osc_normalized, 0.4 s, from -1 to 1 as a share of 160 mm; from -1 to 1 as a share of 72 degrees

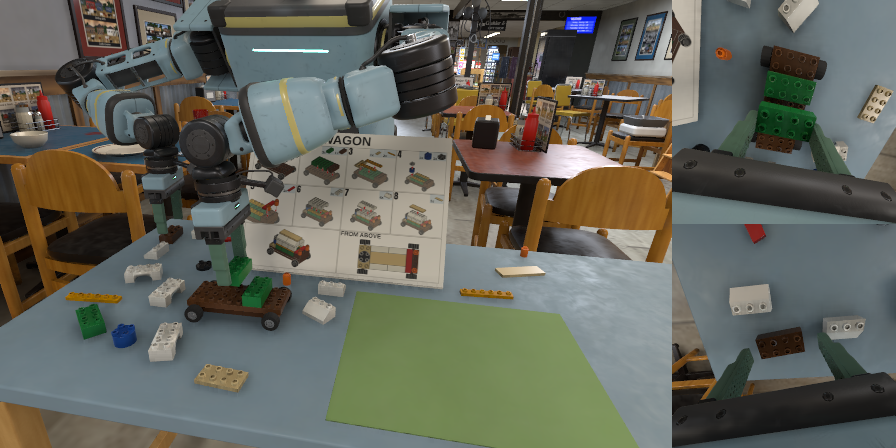R 278 -262 48, 0 1 -100, 95 31 0, 82. L 481 38 85, -1 8 -100, 98 19 1, 63. Base. Camera 982 383 401, -88 -29 -37, -32 95 2

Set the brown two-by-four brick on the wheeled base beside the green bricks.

[-0.010, -0.026, -0.167, 0.000, 0.000, -0.007, -0.49, -0.008, 0.005, -0.103, -0.001, 0.007, 0.001, 0.07, 0.000, 0.000, 0.000]
